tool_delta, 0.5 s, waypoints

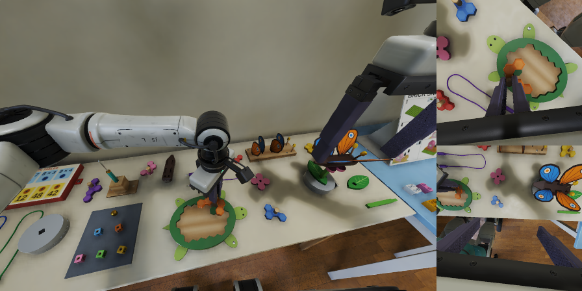R 249 191 180, 0 100 0, 100 0 8, 128. L -10 433 217, 0 100 0, -54 0 -84, 13. Base. Camera 500, 0 70 72, 100 0 0

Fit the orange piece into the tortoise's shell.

R500500500 L502500522500500516487 B500500500
